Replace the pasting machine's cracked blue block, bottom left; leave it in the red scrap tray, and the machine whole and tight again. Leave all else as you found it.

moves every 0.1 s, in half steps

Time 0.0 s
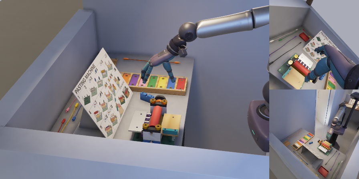C532 R518706594500600500400500503096t515488623i521606624m504606625r487607622l472604602e632636593

R503498500
Rm500498500
Ri498500500m500481499r500489501l500498501
Ri496500500m500456485r500458494l502476507
R502500503i495500500m502446462r502437467l506446496
Rm502461457r503451448l507440468
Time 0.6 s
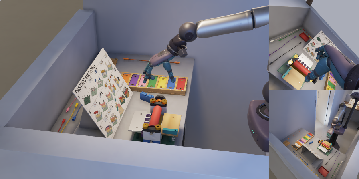C532 R518706594500600500400500503079t515488623i517606624m504559608r488560612l474574609e632636593

Ri498500500m502484471l505464455
Rl501490466
Rm500499494l500501485
Rm500500495r500500498l501500496
R503496500r500501496l500501497
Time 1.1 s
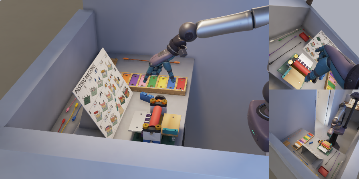C532 R518706594500600500400500503072t515488623i515606624m506543576r490539570l479538561e632636593

R503490500r500501496l500500499e500492500
R503482500l500501499e500482500
R501472502e500472500
R501462502e500462500
R501452502e500454500
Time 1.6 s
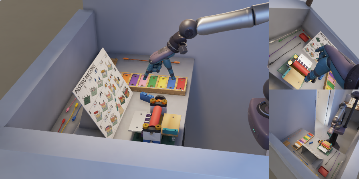C532 R518702594500600500400500503072t515488623i515606624m506544574r490540566l479539560e632632593

R503444500e500448500
R503436500e503446500
R503436500e503446500
R502438503e502446499
R502442503e500446500
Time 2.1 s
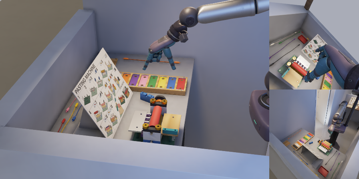C532 R518689594500600500400500503072t515488623i515606624m506544574r490540566l479539560e632621593

R501444502e500446500
R503444500e500446500
R501444502e500446500
R501446502e500446500
R503444500e500446500
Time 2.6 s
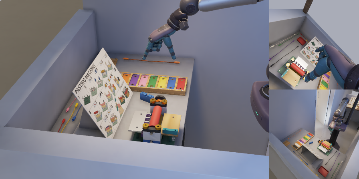C532 R518678594500600500400500503072t515488623i515606624m506544574r490540566l479539560e632610593

R503446500e500446500
R504444502e500446500
R502446503e500446500
R502446503e500446500
R501446502e500446500
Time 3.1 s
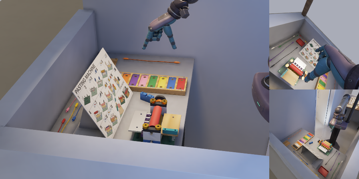C532 R518666594500600500400500503072t515488623i515606624m506544574r490540566l479539560e632598593

R503446500e500446500
R503444500e500446500
R504446502e500446500
R504444502e500446500
R502444503e500446500
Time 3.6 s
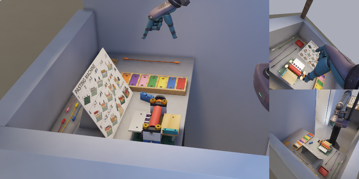C532 R518655594500600500400500503072t515488623i515606624m506544574r490540566l479539560e632587593

R501444502e500446500
R501446502e500446500
R503448500e500446500
R504446502e500446500
R504446502e500446500
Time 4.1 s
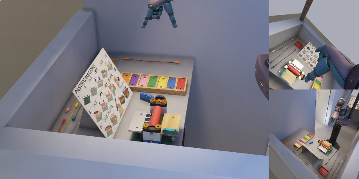C532 R518645594500600500400500503072t515488623i515606624m506544574r490540566l479539560e632576593

R504444502e500446500
R503446500e500446500
R501444502e500446500
R501448502e500446500
R502454503e497446500
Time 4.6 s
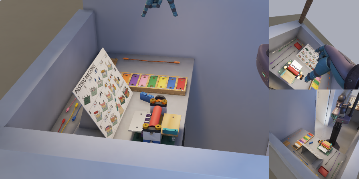C532 R518632594500600500400500503072t515488623i515606624m506544574r490540566l479539560e632564593

R504464502e497452500
R504474502e498466501
R503484500e500482500
hold
hold
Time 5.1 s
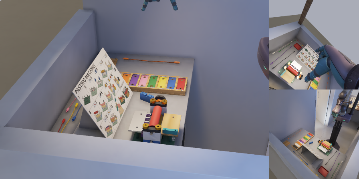C532 R518627594500600500400500503072t515488623i515606624m506544574r490540566l479539560e632557593

hold
hold
B504500497
B516500488
B531500477
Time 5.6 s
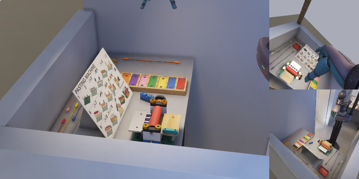C532 R516626597500600500400500505072t515488623i515606624m506544574r490540566l479539560e630557593

B544500467
B551499462
B552499462
B546499465
B536499472
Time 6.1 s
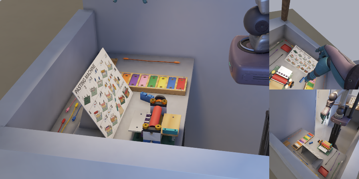C532 R489628618501600500402501518072t515488623i515606624m506544574r490540566l479539560e605557599

R513494501 B522500482
hold
hold
hold
hold
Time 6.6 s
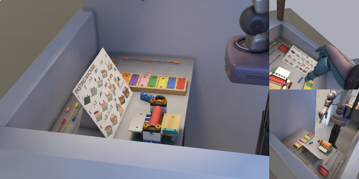C532 R488627621500600500402500520072t515488623i515606624m506544574r490540566l479539560e600557600

hold
hold
hold
hold
hold
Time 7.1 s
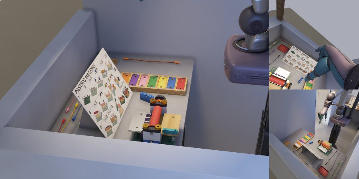C532 R487627621500600500402500520072t515488623i515606624m506544574r490540566l479539560e599557600

E511512
E533538
E559568
E575586
E572582
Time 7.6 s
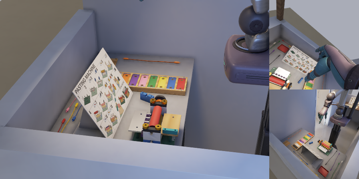C532 R487627621500600500402500520072t515488623i515606624m506544574r490540566l479539560e599557600

E550557
hold
hold
hold
hold
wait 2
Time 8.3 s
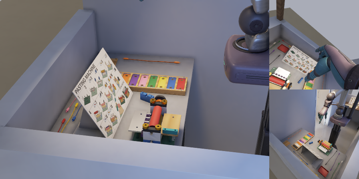C532 R487627621500600500402500520072t515488623i515606624m506544574r490540566l479539560e599557600

R519542502t500504501i500496501
R534588505t500512502i500489502
R547622505t500512501i500486501
R551630507t500512500i500487500
R553632507t500510500i500489500
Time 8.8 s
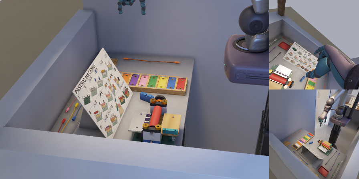C532 R493644622500600500402500520050t515501625i515590625m506544574r490540566l479539560e600557600

R553634507t500511500i500488500
R552634505t500512500i500488500
R550634506t500510500i500490500
R550634506t500509500i500495500
R551634507t500502499i500495499
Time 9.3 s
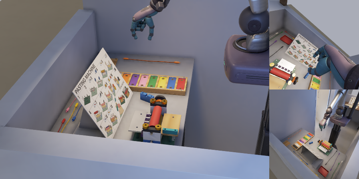C532 R503673623500600500402500520026t515518625i515574626m506543574r490540566l479539560e591559604

R554634508t501517496i502480495m500500498r500500498l500500498
R553632507t500503499i500496499m501500500r500500499l500500499
R552630505t501515497i501488497m500500498r500500498l500500498
R549630504t499494502i498511503m500500501r500500501l500500501
R548632502
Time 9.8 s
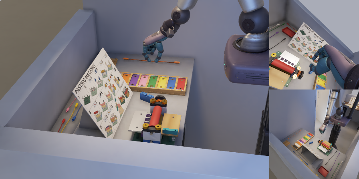C532 R513701624501600500402501520008t516530623i516562624m506543573r490540565l479539558e575568627

R550632501i499510502
R551634503
R552634505
R552634505
R549626504e443650581
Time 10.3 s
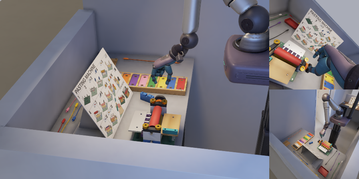C532 R523729625500600500402500520021t515521625i515572626m506543574r490540566l479539559e556594648

R537590501
hold
hold
hold
hold
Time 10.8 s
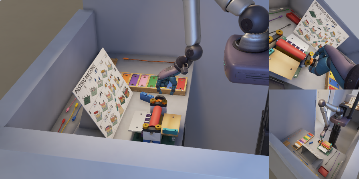C532 R528741625500600500402500520021t515521625i515572626m506543574r490540566l479539559e552608655

hold
hold
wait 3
R498526501
R494554501
R492568502
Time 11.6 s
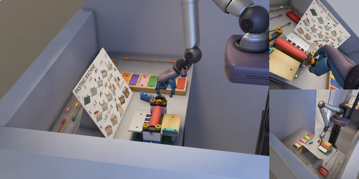C532 R527746625500600500402500520021t515521625i515572626m506543574r490540566l479539559e551612656

R494560501
R500538500
hold
hold
R502500499
hold
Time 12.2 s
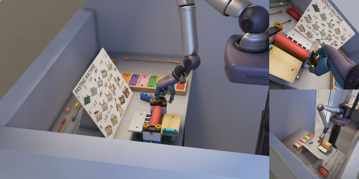C532 R526753625500600500402500520021t515521625i515572626m506543574r490540566l479539559e548620657

hold
R506500524t501505499i500496499
R514500540t501515497i501486497m500500498r500500498l500500498
R525500518t501507499i501495499m499500500r499500500l501500500
R530498471t501515496i502487496m500500498r500501498l500500498
R503498427t499494502i499505502m500500502r500500501l500500501e465524471
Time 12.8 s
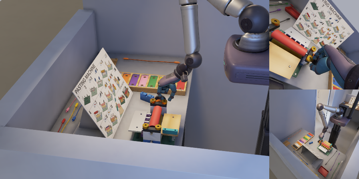C532 R529753629500600500402500521005t516533622i516565624m506543573r490540565l479539558e550620659

R470500416500498500500t499492502i499504502e451518453
R457500457
R462500531
R497498587i500498499
R536498592
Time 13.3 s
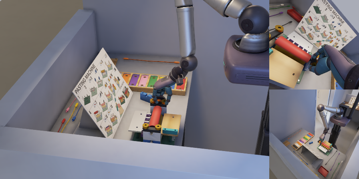C532 R523753624500600500402500519018t521523625i515569626m506543575r490540566l478539559e547620657

R551498539
R543498466t495505499e496520505
R504500412t499502500e456528467
R467498409
R454500459t501500500
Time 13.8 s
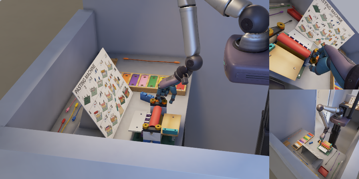C532 R527753622500600500402500520016t514526624i514571625m506543575r490540566l478539559e547623657

R463498533i501496500
R499498586
R538498591
R552498541t493502500
R542498467t495505499e499522507
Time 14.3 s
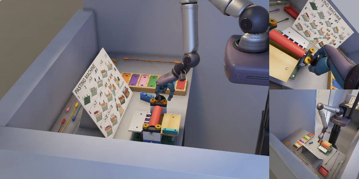C532 R528752632500600500402500520016t516524625i515568626m506543575r490540566l478539559e553620662

R504500412t499501500
R467500409
R455500460
R462498535
R499496586
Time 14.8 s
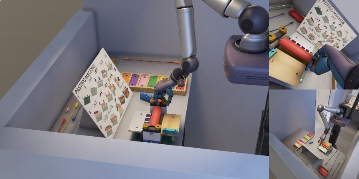C532 R523753621500600501402500520015t515525625i515568626m506543575r490540566l478539559e546622656

R538498591
R551498539
R542500467t495505499e497522508
R504500412t499502500
R468500408
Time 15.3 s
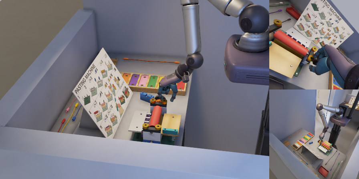C532 R529752626499600501402499520017t514526625i514572626m506543575r490540566l478539559e551622661

R457500459t501500500
R464498534
R499498586
R536498592e571484560
R551498539t493503499
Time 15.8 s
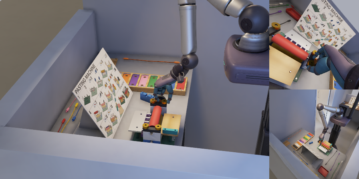C532 R525752629500600500402500520019t519522625i515568626m506543575r490540566l478539559e552620661

R542498467t495505499
R504498412t499501500
R468500408
R455500460
R461498534e513480507
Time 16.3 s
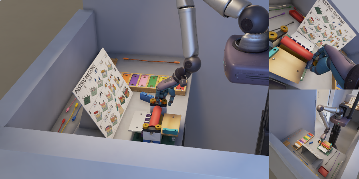C532 R525752619500600500402500520015t515526625i515569626m506543575r490540566l478539559e547623657

R499498586
R538498591
R552500541
R542498467t495505499
R505500414t499501500e455530469
